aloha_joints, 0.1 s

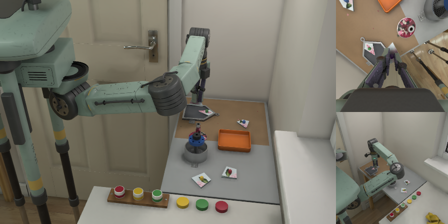R joints 28 105 -81 106 -73 95 -59, 641 216 129, -1 -1 -100, -65 -76 1, 11. Torso joints 602. Base. Camera 600 -1069 883, -5 84 -54, 100 5 0
[0.481, 1.831, -1.415, 1.849, -1.269, 1.653, -1.031, 0.09, 0.602, 0.000, 0.000, 0.000]

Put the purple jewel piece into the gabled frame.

[0.311, 1.803, -1.456, 1.716, -1.321, 1.648, -1.236, 0.05, 0.602, 0.000, 0.000, 0.000]
